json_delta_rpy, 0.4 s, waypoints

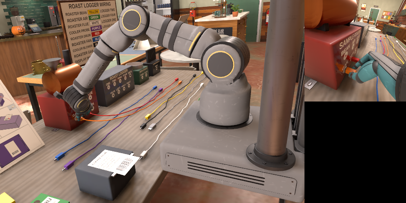R 631 -34 46, 58 -3 -82, -4 -100 1, 1, tips 12 30 103, 13 49 106, 6 38 53. Base. Camera -48 617 448, 43 -82 -37, -90 -44 -8

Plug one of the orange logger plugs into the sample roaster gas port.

{"arm": {"position": {"x": 14.7, "y": 3.6, "z": 0.5}, "rotation": {"roll": 0.1, "pitch": -0.2, "yaw": 0.3}, "grip": 0.00, "thumb": {"thumb_x": 5.3, "thumb_y": 27.4, "thumb_z": -13.4}, "index": {"index_x": 6.7, "index_y": -31.5, "index_z": -17.8}, "middle": {"middle_x": 0.0, "middle_y": 0.0, "middle_z": -0.1}}, "base": {"forward": 0.3, "left": 0.1, "turn_left": 0.0}}
